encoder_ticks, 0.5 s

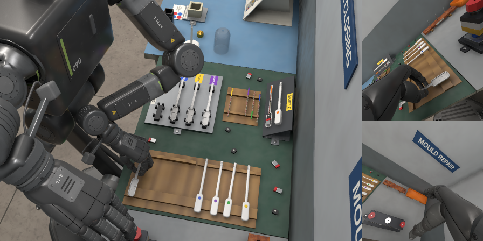R joints 40 111 -9 125 105 -74 31, 310 -384 494, 0 0 -100, 100 0 0, 96, tips 15 -12 123, 21 106 124, 4 106 125, -13 107 122, -28 104 102. L joints 45 0 -117 111 9 -113 127, 190 -53 37, 3 0 -100, -99 -17 -3, 4, tips 15 -37 125, 24 -56 126, 6 -56 126, -10 -41 59, -21 -41 53. Torso joints 380. Base. Camera 532 -590 1102, -22 56 -80, 93 36 0
2506,3313,1945,3476,3238,1211,2401,96,15,-12,123,21,106,124,4,106,125,-13,107,122,-28,104,102,2555,2049,721,3307,2147,765,3495,4,15,-37,125,24,-56,126,6,-56,126,-10,-41,59,-21,-41,53,380,0,0,2048

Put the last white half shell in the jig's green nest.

2508,3313,1944,3475,3239,1211,2401,96,15,-12,123,21,106,124,4,106,125,-13,107,122,-28,104,102,2622,2311,723,3557,2204,851,3484,0,16,-45,122,23,-53,124,6,-52,124,-10,-41,59,-21,-41,53,380,0,0,2048
